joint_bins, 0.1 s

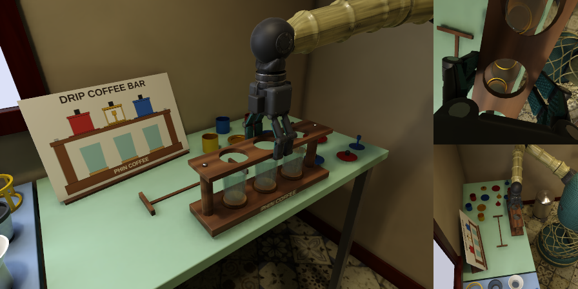R joints 119 36 74 118 112 81 -10, 597 -43 148, 0 -2 -100, -100 4 0, 88. Torso joints 460. Camera 210 367 433, 74 -50 -45, -58 -82 -3

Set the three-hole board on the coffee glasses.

128 128 128 128 128 128 128 224 128
